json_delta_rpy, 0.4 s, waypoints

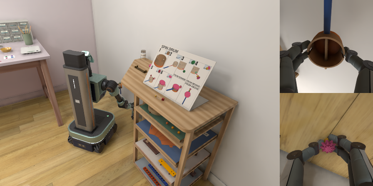R 467 -343 25, 0 0 -100, -3 100 0, 7, tips 0 -12 145, 12 12 146, -12 12 146. L 649 -32 388, 50 -86 10, 86 50 8, 65, tips 0 42 146, 12 -40 147, -12 -41 147. Base. Camera -1233 -987 1544, 81 28 -52, 34 -94 3

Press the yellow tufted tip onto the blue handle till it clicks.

{"right": {"position": {"x": -0.3, "y": -0.1, "z": 29.0}, "grip": 0.00, "thumb": {"thumb_x": 0.0, "thumb_y": 6.9, "thumb_z": -2.6}, "index": {"index_x": 0.0, "index_y": -4.5, "index_z": -1.4}, "middle": {"middle_x": 0.0, "middle_y": -5.0, "middle_z": -1.4}}, "left": {"position": {"x": 0.0, "y": 0.1, "z": 0.2}, "grip": 0.40, "thumb": {"thumb_x": 0.0, "thumb_y": -20.0, "thumb_z": -3.0}, "index": {"index_x": 0.0, "index_y": 14.2, "index_z": -1.3}, "middle": {"middle_x": 0.0, "middle_y": 15.1, "middle_z": -2.0}}, "base": {"forward": -0.1, "left": -0.1, "turn_left": 0.0}}
